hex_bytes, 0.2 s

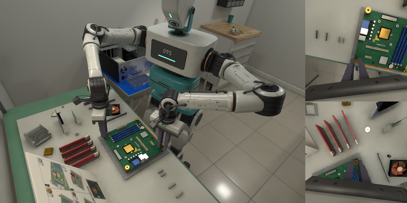R -178 642 551, 0 100 -1, -6 1 100, 17. L 90 644 493, 1 100 0, -84 0 54, 16. Base. Camera 703, 4 63 78, 100 -7 0

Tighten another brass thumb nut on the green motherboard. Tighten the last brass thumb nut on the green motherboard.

8098038017E6803D8ACA57F880880081180DD92C26800800800
